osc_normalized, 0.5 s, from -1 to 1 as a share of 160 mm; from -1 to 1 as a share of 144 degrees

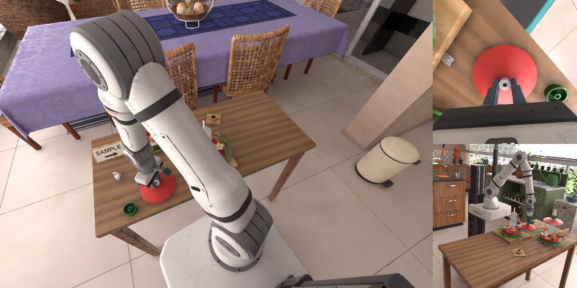R 415 147 38, 1 1 -100, -66 75 0, 24. Base. Head -31 52. Camera -11 112 740, 53 -32 -79, -51 -86 0

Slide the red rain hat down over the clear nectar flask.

[0.027, -0.286, 0.538, -0.002, 0.001, -0.040, 0.99, 0.000, 0.000, 0.000, 0.000, 0.000]
